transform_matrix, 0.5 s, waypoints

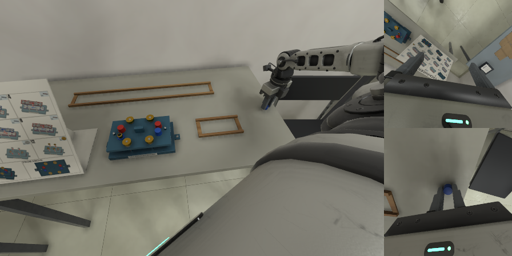R 318 -610 839, 0 0 -100, -11 -99 0, 21. L 411 368 1353, 0 0 -100, 0 100 0, 110. Base. Head -36 52. Camera 101 -44 1329, 50 -36 -79, -59 -81 0
right matrix: 0.994 -0.109 0.001 0.318 -0.109 -0.994 0.002 -0.610 0.000 -0.002 -1.000 0.839; gripper: 0.021
left matrix: -1.000 -0.001 0.000 0.411 -0.001 1.000 0.000 0.368 0.000 0.000 -1.000 1.353; gripper: 0.110
base: 0.000 0.000 0.000
head: -0.630 0.909

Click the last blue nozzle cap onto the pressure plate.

right matrix: 0.993 -0.120 0.002 0.326 -0.120 -0.993 0.002 -0.585 0.001 -0.002 -1.000 0.888; gripper: 0.000
